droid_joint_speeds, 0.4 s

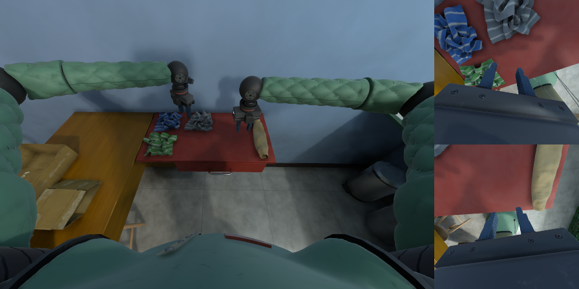R joints 84 46 -93 123 82 -86 70, 624 -126 930, 0 0 -100, 14 -99 0, 40. L joints 91 45 -99 111 85 -82 28, 731 164 939, 2 2 -100, -62 -78 -3, 42. Torso joints 679. Base. Head 0 52. Camera 139 0 1431, 61 0 -79, 0 -100 0

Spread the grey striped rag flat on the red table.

[0.02, -0.12, 0.02, -0.11, 0.05, -0.02, -0.03, 0.63, -0.03, 0.22, 0.03, 0.02, 0.05, 0.00, 0.39, 0.62, 0.007, 0.000, 0.000, 0.000, 0.00, 0.00]
